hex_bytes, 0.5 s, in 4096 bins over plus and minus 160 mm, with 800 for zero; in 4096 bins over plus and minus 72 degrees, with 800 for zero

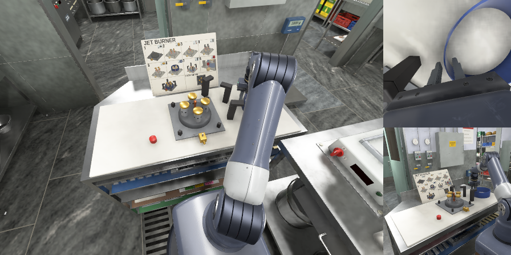R 285 590 651, -1 100 0, 99 1 -17, 28. Base. Head -14 52. Camera 648, 0 79 61, 100 0 0

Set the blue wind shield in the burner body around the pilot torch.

7FE8008088007FD800FFF800800800800800
